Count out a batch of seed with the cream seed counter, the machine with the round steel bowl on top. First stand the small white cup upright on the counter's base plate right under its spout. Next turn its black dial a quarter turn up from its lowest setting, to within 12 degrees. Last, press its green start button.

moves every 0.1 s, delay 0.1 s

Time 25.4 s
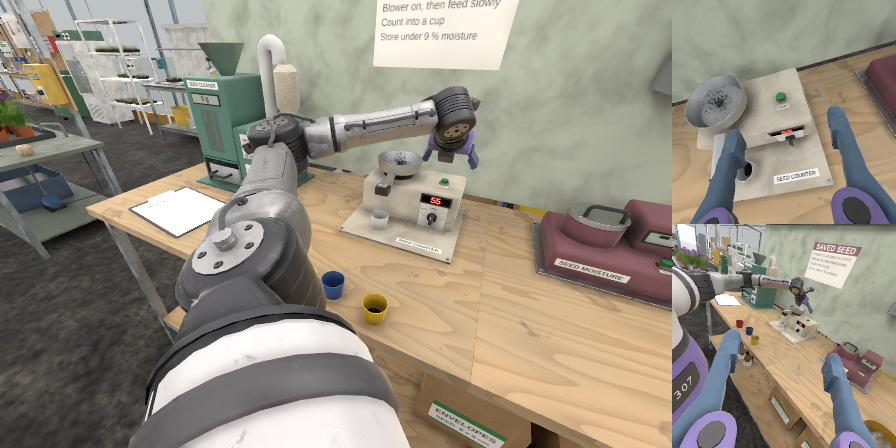C533 R582529236470512595595499530100e582596156 L571561416537564567588500452100e472540372

hold
hold
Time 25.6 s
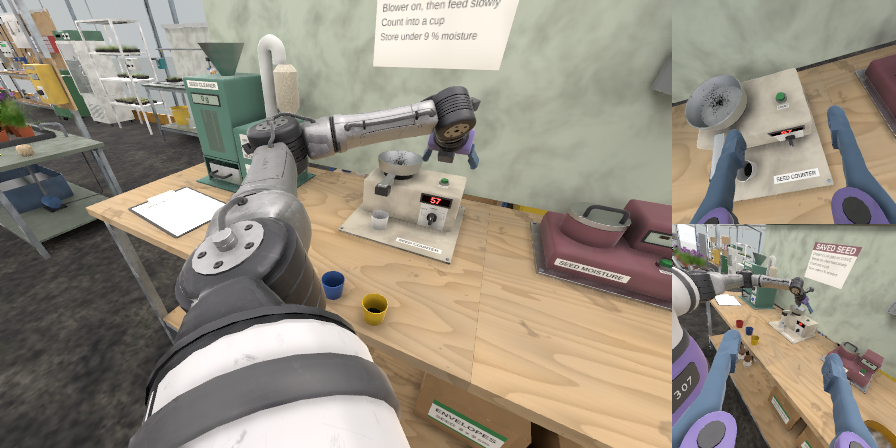C533 R582529236470512595595499530100e582596156 L571561416537564567588500452100e472540372

hold
hold
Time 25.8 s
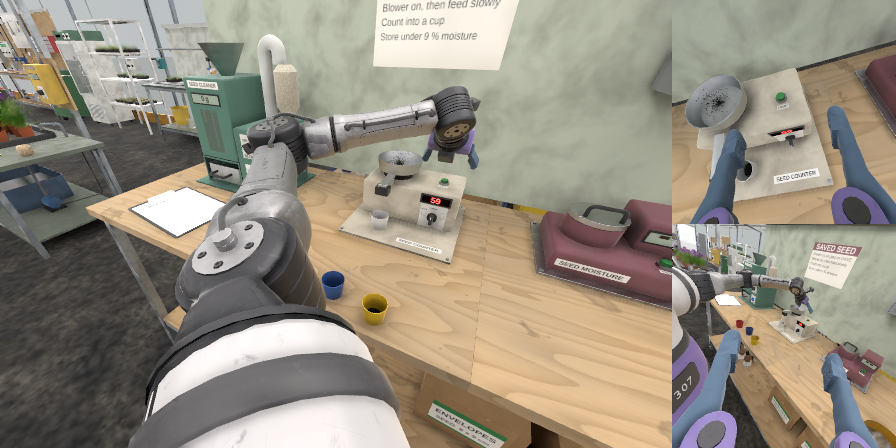C533 R582529236470512595595499530100e582596156 L571561416537564567588500452100e472540372

hold
hold
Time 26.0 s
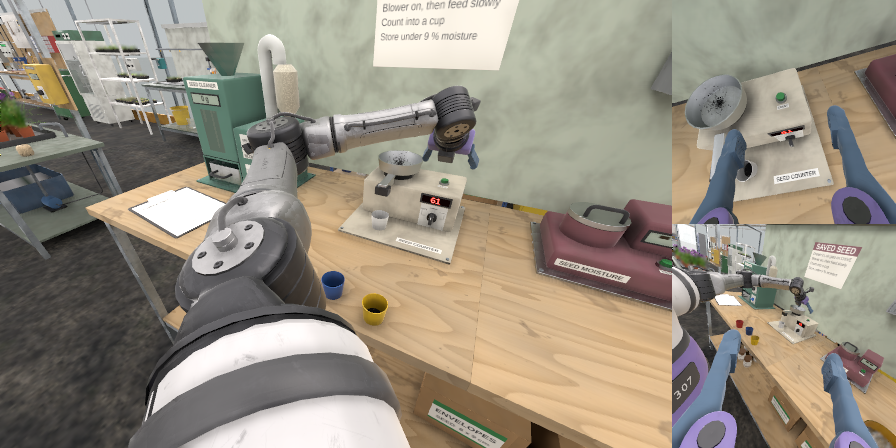C533 R582529236470512595595499530100e582596156 L571561416537564567588500452100e472540372

hold
hold
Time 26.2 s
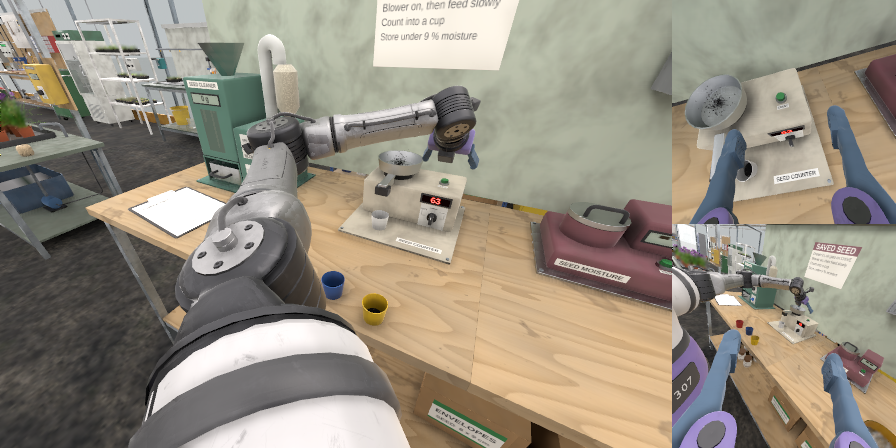C533 R582529236470512595595499530100e582596156 L571561416537564567588500452100e472540372

hold
hold
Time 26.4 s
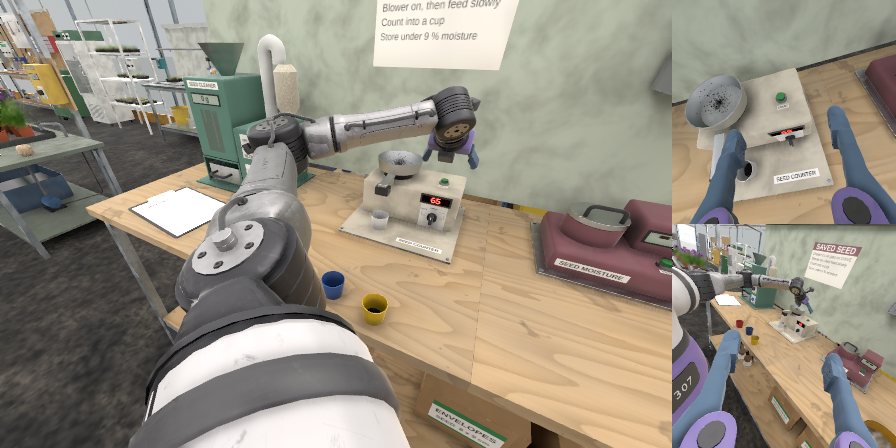C533 R582529236470512595595499530100e582596156 L571561416537564567588500452100e472540372

hold
hold
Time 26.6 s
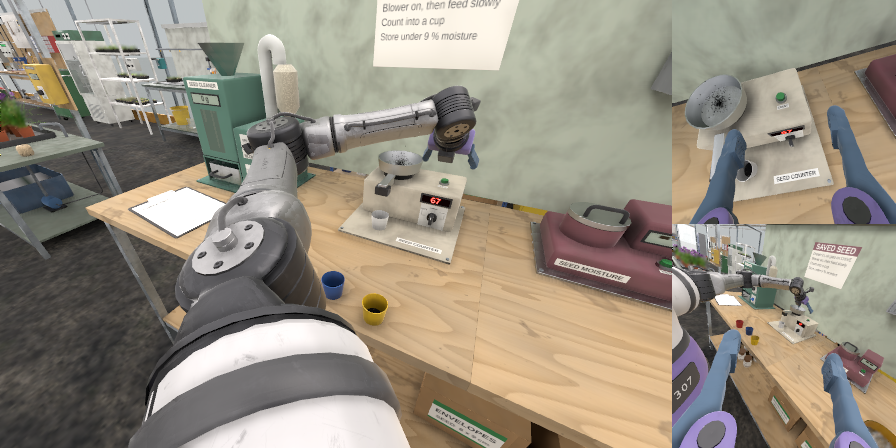C533 R582529236470512595595499530100e582596156 L571561416537564567588500452100e472540372

hold
hold
